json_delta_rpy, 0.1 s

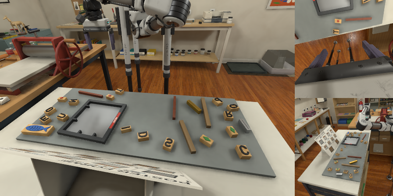R 507 -149 277, 0 0 -100, 0 -100 0, 110. Base. Camera 1161 204 469, -79 -16 -59, -17 98 -4

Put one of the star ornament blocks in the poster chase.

{"arm": {"position": {"x": 3.5, "y": 1.0, "z": 0.0}, "rotation": {"roll": 0.0, "pitch": 0.0, "yaw": -1.0}}}
